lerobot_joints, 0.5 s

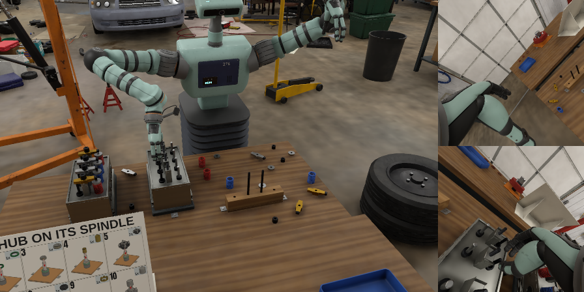R joints 99 89 -96 120 -139 69 -120, 519 -322 181, 1 0 -100, 97 -25 1, 18, tips 13 24 105, 20 55 105, 5 55 105. L joints 128 88 -66 92 142 -124 79, 458 316 536, 0 0 -100, -100 0 0, 81, tips 13 10 103, 18 -89 104, 3 -90 105. Torso joints 216. Base. Camera 1517 -355 834, -82 21 -53, 25 97 -1
{"right_j1.pos": 98.5, "right_j2.pos": 89.3, "right_j3.pos": -95.6, "right_j4.pos": 119.5, "right_j5.pos": -139.4, "right_j6.pos": 69.3, "right_j7.pos": -119.9, "right_grip.pos": 23, "right_thumb_x.pos": 12.8, "right_thumb_y.pos": 24.1, "right_thumb_z.pos": 104.6, "right_index_x.pos": 20.1, "right_index_y.pos": 54.8, "right_index_z.pos": 105.1, "right_middle_x.pos": 5.0, "right_middle_y.pos": 55.0, "right_middle_z.pos": 105.2, "left_j1.pos": 127.8, "left_j2.pos": 87.8, "left_j3.pos": -66.4, "left_j4.pos": 92.0, "left_j5.pos": 141.8, "left_j6.pos": -124.4, "left_j7.pos": 78.8, "left_grip.pos": 100, "left_thumb_x.pos": 12.7, "left_thumb_y.pos": 10.3, "left_thumb_z.pos": 103.3, "left_index_x.pos": 17.8, "left_index_y.pos": -89.0, "left_index_z.pos": 104.3, "left_middle_x.pos": 3.5, "left_middle_y.pos": -89.5, "left_middle_z.pos": 105.2, "t1.pos": 215.5, "forward.pos": 0.0, "left.pos": 0.0, "turn_left.pos": 0.0}

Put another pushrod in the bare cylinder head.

{"right_j1.pos": 102.7, "right_j2.pos": 79.4, "right_j3.pos": -92.3, "right_j4.pos": 114.2, "right_j5.pos": -134.8, "right_j6.pos": 72.6, "right_j7.pos": -125.6, "right_grip.pos": 22, "right_thumb_x.pos": 12.7, "right_thumb_y.pos": 24.2, "right_thumb_z.pos": 104.6, "right_index_x.pos": 20.1, "right_index_y.pos": 55.1, "right_index_z.pos": 105.0, "right_middle_x.pos": 5.0, "right_middle_y.pos": 54.8, "right_middle_z.pos": 105.1, "left_j1.pos": 127.7, "left_j2.pos": 87.7, "left_j3.pos": -66.4, "left_j4.pos": 91.9, "left_j5.pos": 141.7, "left_j6.pos": -124.4, "left_j7.pos": 78.7, "left_grip.pos": 100, "left_thumb_x.pos": 12.7, "left_thumb_y.pos": 10.3, "left_thumb_z.pos": 103.3, "left_index_x.pos": 17.8, "left_index_y.pos": -89.0, "left_index_z.pos": 104.3, "left_middle_x.pos": 3.5, "left_middle_y.pos": -89.5, "left_middle_z.pos": 105.2, "t1.pos": 215.5, "forward.pos": 0.0, "left.pos": 0.0, "turn_left.pos": 0.0}
